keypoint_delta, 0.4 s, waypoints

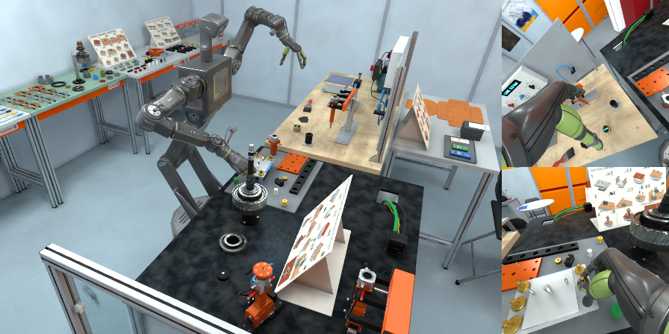R 35 899 1390, 54 73 41, 60 0 -80, 0, tips 16 36 124, 16 56 125, 7 45 63, -10 43 56, -22 42 51. L 230 553 1874, 0 100 0, -92 0 40, 96, tips 15 12 123, 21 -106 124, 4 -106 125, -13 -107 122, -28 -104 102. Base. Camera 1834, 2 54 84, 100 -3 0

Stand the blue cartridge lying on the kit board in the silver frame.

R500500500497500504505501493t500494500i499506500m500500501r500499500l500500500 L500500500 B500500500
